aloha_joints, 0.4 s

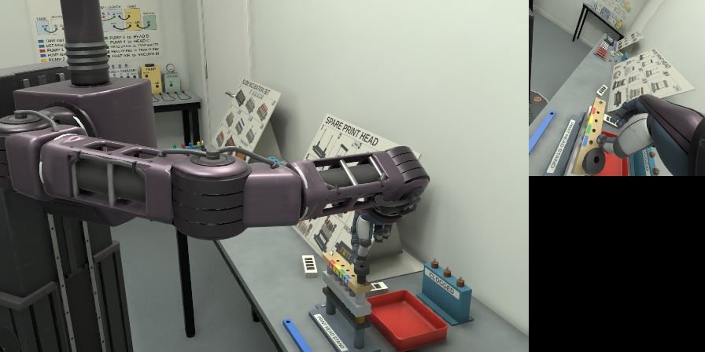R joints 87 7 -93 62 126 -72 -66, 487 108 157, -7 -1 -100, -43 90 2, 29, tips 25 22 103, 20 63 105, 5 63 105, -9 34 55, -18 33 50. Torso joints 715. Base. Camera 676 -638 559, -42 85 -33, 90 43 -3
[1.523, 0.126, -1.615, 1.087, 2.190, -1.250, -1.155, 0.36, 0.025, 0.022, 0.103, 0.020, 0.063, 0.105, 0.005, 0.063, 0.105, -0.009, 0.034, 0.055, -0.018, 0.033, 0.050, 0.715, 0.000, 0.000, 0.000]

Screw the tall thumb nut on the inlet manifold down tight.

[1.512, 0.206, -1.599, 1.125, 2.184, -1.274, -1.182, 0.46, 0.015, 0.012, 0.104, 0.020, 0.064, 0.105, 0.005, 0.064, 0.105, -0.009, 0.034, 0.055, -0.018, 0.033, 0.050, 0.715, 0.000, 0.000, 0.000]
